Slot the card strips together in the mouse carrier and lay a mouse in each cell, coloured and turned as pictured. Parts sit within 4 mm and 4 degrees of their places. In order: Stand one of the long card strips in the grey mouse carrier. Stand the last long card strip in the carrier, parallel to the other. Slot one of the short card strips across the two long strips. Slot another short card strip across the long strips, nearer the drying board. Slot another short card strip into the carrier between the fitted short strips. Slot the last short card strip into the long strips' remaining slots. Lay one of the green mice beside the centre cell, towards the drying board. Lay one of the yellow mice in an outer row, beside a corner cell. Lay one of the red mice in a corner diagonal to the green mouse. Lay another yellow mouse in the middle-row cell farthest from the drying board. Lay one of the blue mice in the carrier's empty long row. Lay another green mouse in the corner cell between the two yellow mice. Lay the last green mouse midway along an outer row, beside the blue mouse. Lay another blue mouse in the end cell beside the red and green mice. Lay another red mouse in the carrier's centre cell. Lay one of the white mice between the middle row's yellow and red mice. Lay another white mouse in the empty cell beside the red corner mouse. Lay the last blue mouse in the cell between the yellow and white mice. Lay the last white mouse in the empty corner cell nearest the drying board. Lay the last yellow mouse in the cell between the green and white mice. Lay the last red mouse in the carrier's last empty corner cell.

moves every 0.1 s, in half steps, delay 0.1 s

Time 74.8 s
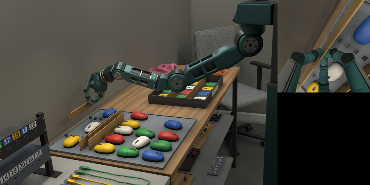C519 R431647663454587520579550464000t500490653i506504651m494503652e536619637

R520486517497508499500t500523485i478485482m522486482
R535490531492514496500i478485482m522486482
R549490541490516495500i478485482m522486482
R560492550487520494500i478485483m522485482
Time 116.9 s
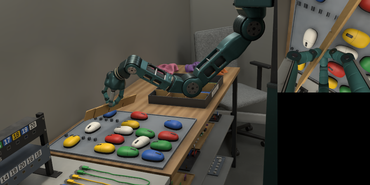C519 R461641637472595515576531443001t500486651i505503651m495503650e548621622

R575492589487534494500
R581492594487536494500
R584494599487536494500
R588494602487536494500
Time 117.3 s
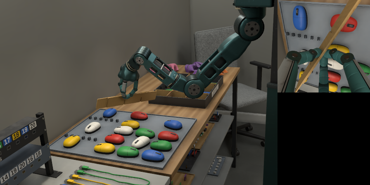C519 R480639659480597511558520421001t500486651i505503651m495503650e554627634

R592496603488538495500
R595498604490540495500
R593498606491538492500
R595498606491538492500
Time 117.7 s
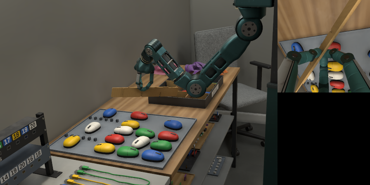C519 R498638678485599508536513408001t500486651i505503651m495503650e558629643

R595498606492540494500
R595500604494538494500
R593500600495536491500
R592500596495536491500
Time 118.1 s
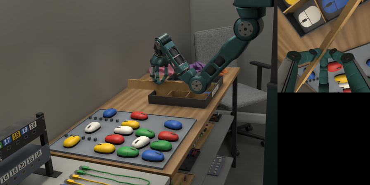C519 R519638701491599505509505401001t500486651i505503651m495503650e564629655

R586502592495534491500
R583504589495532491500
R579506582498530492500
R575506575498528492500
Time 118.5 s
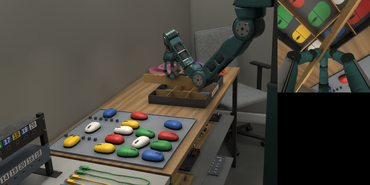C519 R538639721498600501484501401001t500486651i505503651m495503650e570627668

R566508567498524492500
R557510559499520492500
R550514549499516492500
R538514538499512492500
